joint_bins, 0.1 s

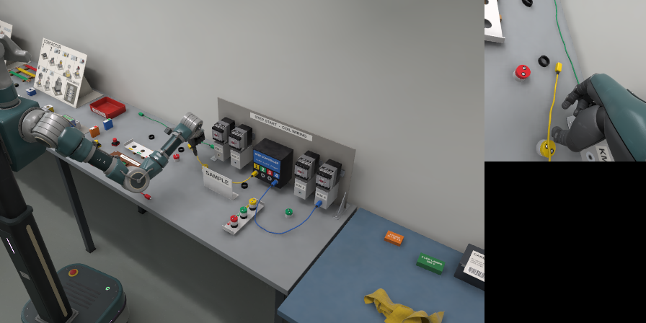R joints 24 37 12 82 52 -87 -49, 554 -417 92, 1 -12 -99, 82 57 -6, 19, tips 15 23 124, 15 71 126, 6 44 74, -10 40 66, -21 39 59. Torso joints 723. Base. Camera -797 -1333 1255, 71 36 -61, 44 -90 -2

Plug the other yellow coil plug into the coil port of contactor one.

133 122 126 122 122 130 139 50 128 128 128 128 128 128 128 128 128 128 128 128 128 128 128 128 128 128 128
